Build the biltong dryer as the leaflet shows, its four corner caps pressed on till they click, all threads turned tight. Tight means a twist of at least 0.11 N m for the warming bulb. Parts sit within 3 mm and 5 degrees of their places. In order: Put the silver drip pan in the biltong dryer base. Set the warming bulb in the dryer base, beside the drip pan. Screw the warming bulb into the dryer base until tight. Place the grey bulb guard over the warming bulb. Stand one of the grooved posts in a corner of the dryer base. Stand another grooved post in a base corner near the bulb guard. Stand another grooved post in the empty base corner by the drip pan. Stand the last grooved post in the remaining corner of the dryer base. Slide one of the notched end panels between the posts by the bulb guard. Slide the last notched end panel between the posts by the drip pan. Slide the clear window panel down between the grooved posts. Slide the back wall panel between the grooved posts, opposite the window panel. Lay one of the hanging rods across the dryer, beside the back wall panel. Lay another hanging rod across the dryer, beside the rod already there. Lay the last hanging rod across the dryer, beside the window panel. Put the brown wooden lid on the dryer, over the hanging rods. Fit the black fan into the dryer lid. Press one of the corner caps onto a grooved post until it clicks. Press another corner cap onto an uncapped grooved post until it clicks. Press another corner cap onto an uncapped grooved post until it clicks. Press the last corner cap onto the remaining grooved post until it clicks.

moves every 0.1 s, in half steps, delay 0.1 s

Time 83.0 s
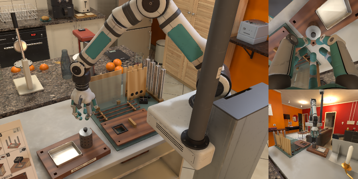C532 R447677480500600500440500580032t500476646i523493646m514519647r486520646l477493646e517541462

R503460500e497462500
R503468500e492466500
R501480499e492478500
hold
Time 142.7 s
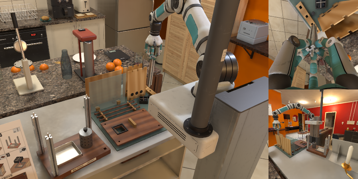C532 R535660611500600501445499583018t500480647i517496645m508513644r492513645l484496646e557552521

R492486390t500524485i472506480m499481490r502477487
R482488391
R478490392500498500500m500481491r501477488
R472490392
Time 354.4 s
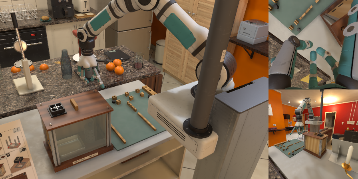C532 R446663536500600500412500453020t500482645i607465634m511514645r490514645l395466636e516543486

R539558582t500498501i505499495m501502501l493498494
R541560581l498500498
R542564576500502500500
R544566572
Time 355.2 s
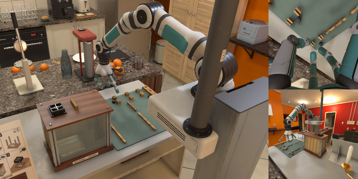C532 R463692569500600500410500456027t500478647i613464629m513517647r488517647l387464629e518566507

R549576552
R545572545
R537556534503502500500
R527536521
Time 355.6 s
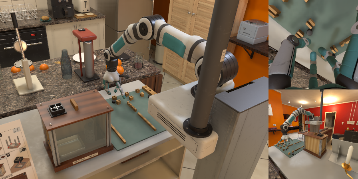C532 R473709580500600499410500457027t500478647i613464629m513517647r488517647l387464629e522582515

R514516509
hold
hold
R501514499
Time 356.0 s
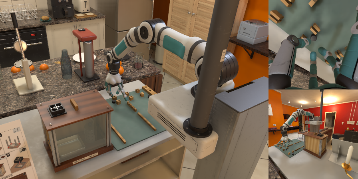C532 R475712582500600500409500458027t500478647i613464629m513517647r488517647l387464629e523586517

R501532499
R503546497
R501548499
R503544497
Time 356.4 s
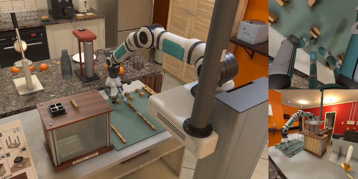C532 R475720582500600500409500458027t500478647i613464629m513517647r488517647l387464629e523592517

R503532497
R501516499
hold
hold
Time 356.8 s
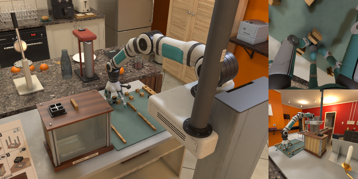C532 R474726582500600500409500458027t500478647i613464629m513517647r488517647l387464629e523600517

Rt500502500m499498500r501499500
Rt500505500m497496500r503496500
Rt500505500m497496500
Rt500505500m497496500r503496500
Rt500501500m499499500r503495500
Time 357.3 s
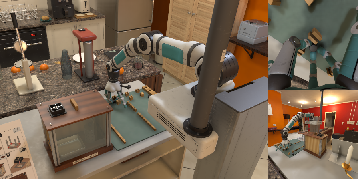C532 R474726582500600500409500458021t500482647i613464629m511515647r489515647l387464629e523600517

Rt500503498m498497498r501498498
Rt500509495i498500502m494492495r504494495l504501504
Rt500515491i496501504m492489492r507491492l506502505
Rt500512493i494502505m494491494r506492495
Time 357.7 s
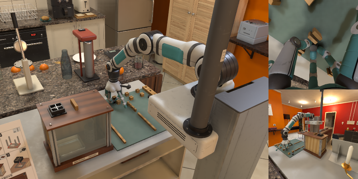C532 R474726582500600500409500458018t500482647i613464629m510514647r490513646l387464629e523600517

Ri494502505r505493496l506502505
Rt500511494i494502505l506502505
Ri494502505l506502505
Ri494502504l506502504
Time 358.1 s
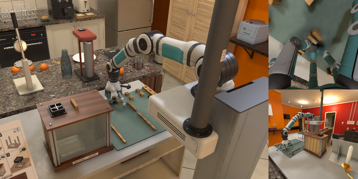C532 R474726582500600500409500458017t500484646i606466635m509514646r491513646l395466636e523600517

Ri494502504l507502504
Ri493502504l506502504
Ri493502504l507502504
Ri493502504l506502503
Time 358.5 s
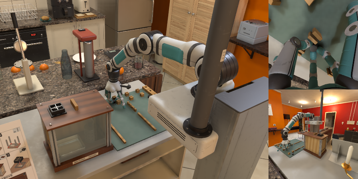C532 R474726582500600500409500458017t500484646i599468640m509514646r491513646l403469641e523600517

Ri494502503l504501502
Ri495502503l503501501
R504494499i496501502l503501501
R500474497499502501500
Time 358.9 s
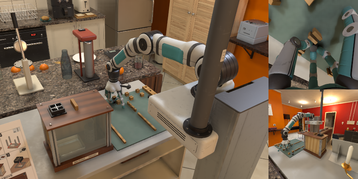C532 R474726582500600500409500458017t500484646i591470644m509514646r491513646l408470644e523600517

R492448494499504501500
R473428484500508500500
R456420473500510500500
R443416466500514500500
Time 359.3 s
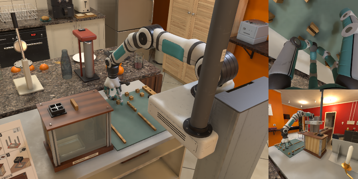C532 R472717580500600500408500461017t500484646i589471645m509514646r491513646l411471645e521591516

R439416465499516499500
R438418463499516499500m494490494r506492495
R438420460500516500500t500513493m494489493r507491494
R439420456500516500500t500514492m493487492r508490493
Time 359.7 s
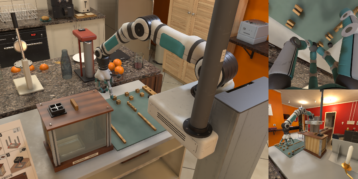C532 R458699573500600500404500471017t500484646i589471645m509514646r491513646l411471645e516580510

R439422453499516501500t500515492m492487492r508489493
R438424449499516501500
R439428445500516500500
R439430439500516500500
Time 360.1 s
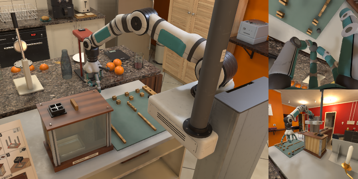C532 R444683563500600500401500483016t500483646i589471645m510513646r491513646l411471645e512571503

R441434435500516500500
R442440431500516500500
R445446425499516501500
R446452418499516501500
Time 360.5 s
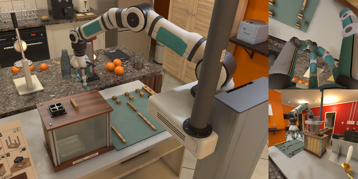C532 R430669549500600501400500496016t500483646i589471645m510513646r491513646l411471645e507565494

R451460411499516499500
R452464409500516500500
R455468407499516501500
R458472404499516501500
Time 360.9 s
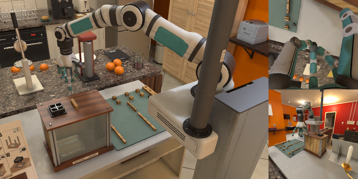C532 R418660530500600501400500508016t500483646i589471645m510513646r491513646l411471645e503561485

R458474401500516500500
R459478400500516500500
R462480400500516500500
R465484400499516501500
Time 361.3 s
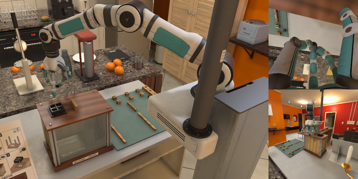C532 R408655509500600501402500520016t500483646i589471645m510513646r491513646l411471645e499560475

R466486401499514501500t500516490r506489493
R473490414500512500500
R480494429500510500500
R489502455499508501500
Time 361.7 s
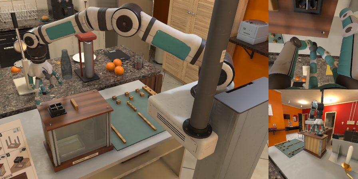C532 R400653489500600501405500531016t500484646i589471645m510513646r491512646l411471645e496560465

R497508475
R501506490
hold
hold
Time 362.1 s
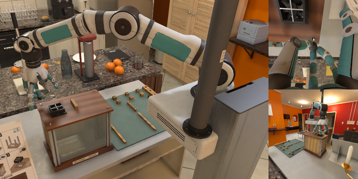C532 R398654482500600501406500534016t500484646i589471645m510513646r491512646l411471645e495562462

hold
R504500499t500523485i501500500m488482487r511484489l498499499
R504504499t500528479m485477482r514480484l499499500
R504508499t500529479
R504510499i499500500r514479483
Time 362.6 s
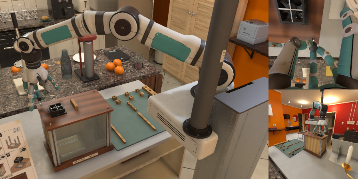C532 R398655482500600500406500534015t500484646i590471645m509513646r491512646l410471645e495562462

R504510499m485477481l501501500
R504508499
R504508499
R504508499
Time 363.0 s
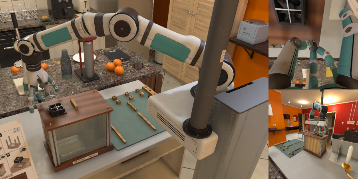C532 R398658482500600500406500534015t500484646i589471645m509513646r491512646l411471645e494563462

R504508499
R504508499
R504508499
R503508500
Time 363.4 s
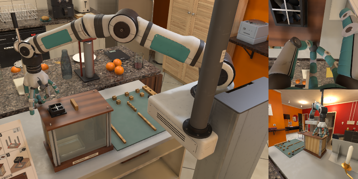C532 R398660482500600500406500534015t500484646i589471645m509513646r491512646l411471645e494564462

R503508500
R504508499
R504506499
R504506499
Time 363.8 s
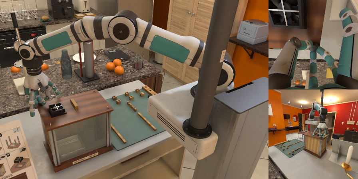C532 R398663481500600500406500534015t500484646i589471645m509513646r491512646l411471645e493566462

R503506500
R504508499
R504512499
R504516499
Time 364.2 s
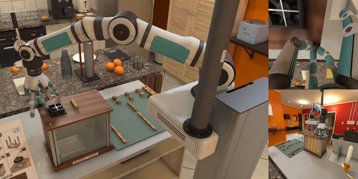C532 R398663481500600500406499534015t500484646i589471645m509513646r491512645l411471645e493566462

R506516500
R506514500t500528480m487477483r513482486
hold
R504516499
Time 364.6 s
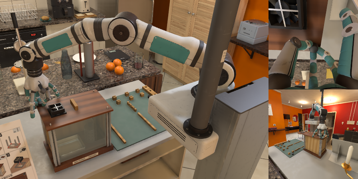C532 R398664482499600500406499534013t500485645i589471645m508513645r493511644l411471645e493567463

hold
hold
R507512499t500523485m488482487r512484488
R507510499t500509495m495493496r505493496
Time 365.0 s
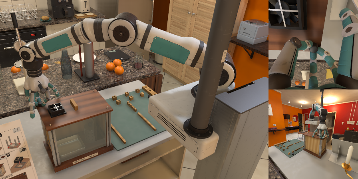C532 R398665482499600500406499534014t500485645i589471645m508513645r492511645l411471645e493568463

R506508500t500499500m500500501r499500500
Rm501500500
Rm501501500r500501500
R507506499t500500499
R507486499t500497500i502500499m502503500r499503500l498499499
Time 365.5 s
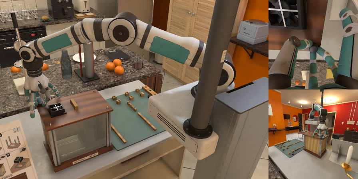C532 R398664482500600500406500534017t500483645i589471645m509514646r491513646l411471645e493567463

R510462501m503503500
R523442511500502500500t500498500r498503499
R541440524500504500500i507498497r498502500l493498497
R559452543500506500500t500499501i512496493m501501501r498502501l488496493
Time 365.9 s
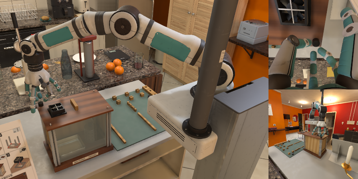C532 R401657483500600500406500535024t500480645i591471644m511517645r490515645l409471644e495562463

R575466555t500499501i513496492l487496492
R583480564500504500500t500499501i513496491m501500501r499501501l487496491
R586490567500506500500i510496492l490497492
R585500568500506497500i508497493l492497493
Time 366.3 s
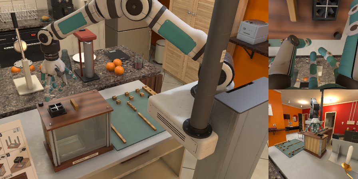C532 R416651496499600500408499538027t500479646i606466635m512518647r488517646l394466635e504546467

R585506568500506497500r499501500
R585510568501506499500i503499497
R586512569500506500500
R586514569500506500500
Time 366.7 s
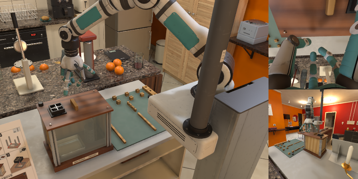C532 R434653511500600500409500542028t500478647i612464629m513518647r487518646l388464630e513538473

R585516568500506500500
R583520567501506499500
R583520567501506499500
R582522568501506499500
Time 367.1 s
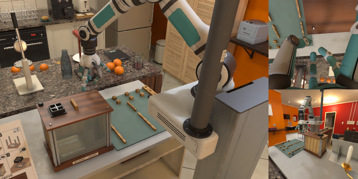C532 R452657526500600500411500546028t500478647i612463629m513518647r487518646l388464629e521534480

R583524569500506500500
R583526569500506500500
R583526567500506500500
R580528567501506499500
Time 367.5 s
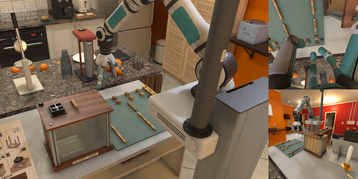C532 R469663541500600500414500550028t500478647i612463629m513518647r487518646l388464629e527534488

R580530567501506499500
R580532567501506499500
R580532567500506500500
R580536567500506500500
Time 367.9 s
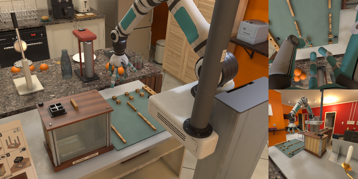C532 R486670556501600500416501554028t500478647i612463629m513518647r487518646l388464629e532536497

R579538565501506499500
R576540565503506500500
R576542565501506501500
R575546564500506500500
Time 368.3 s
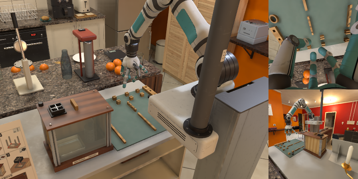C532 R502679570500600500418500558028t500478647i612463629m513518647r487518646l388464629e538542507

R573550562501506499500
R571554562501506499500
R568558560501506499500
R565564557503506500500
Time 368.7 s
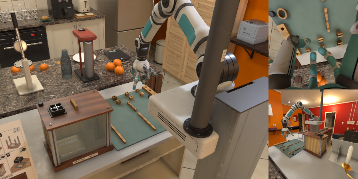C532 R518690584501600499421501561028t500478647i612463629m513518647r487518646l388464629e544553517

R559568554501506501500
R555570550500506500500
R548570545501506499500
R537560534503504500500
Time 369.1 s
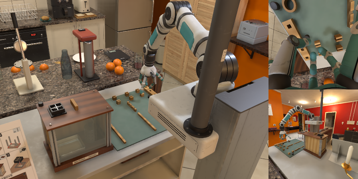C532 R530705596501600499424502565028t500478647i612463629m513518647r487518646l388464629e550568527

R525542523
R513520510
hold
R501498499
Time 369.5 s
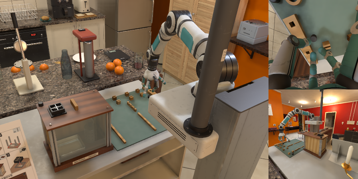C532 R534714600501600500425501566028t500478647i612463629m513518647r487518646l388464629e553579530

hold
R501500499
R500514497
R499528499
R499540499
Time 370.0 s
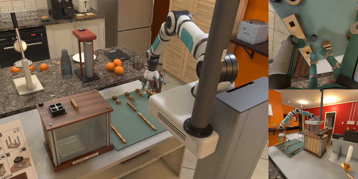C532 R534715600501600500425501566028t500478647i612463629m513518647r487518646l388464629e553580530

R499546499501502501500
R500540497
R501528499
R501514499
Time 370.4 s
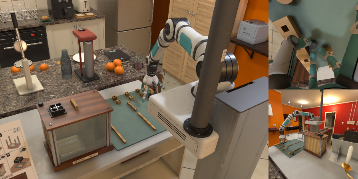C532 R534724600500600500425500566028t500478647i612463629m513518647r487518646l388464629e552588531

hold
R501502499m500503501
Rt500502500m499501501r500499500
Rt500505500m497498500r502497500
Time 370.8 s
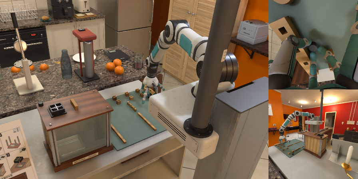C532 R534726600500600500425500566027t500478647i612463629m513515646r487518646l388464629e553590532

hold
Rt500505500m496498500r503497500
Rt500501500m499501500r503496500
hold
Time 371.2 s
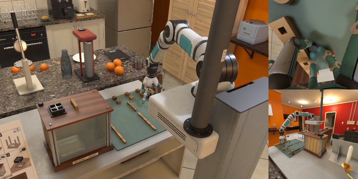C532 R534726600500600500425500566020t500483647i612463629m511513646r489515646l388464629e553590532

Rt500505497i500500501m497498498r502498498
Rt500511494i498501502m494493496r504494495l503501503
Rt500513493i494502505m493492495r505492494l506502505
Ri494502505
